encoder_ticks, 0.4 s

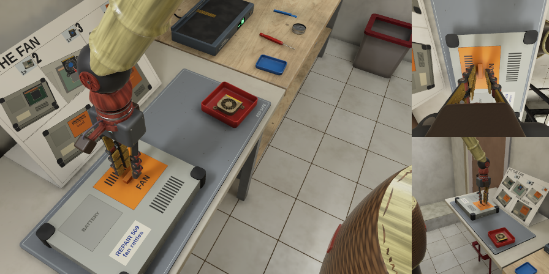R joints -10 34 30 82 1 34 95, 640 112 81, 0 1 -100, -100 -7 0, 24. Torso joints 351. Camera 287 381 707, 32 -54 -78, -84 -54 3
1934,2435,2385,2980,2060,2436,3131,24,351

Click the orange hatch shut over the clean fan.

1934,2380,2365,3002,2057,2488,3134,64,351
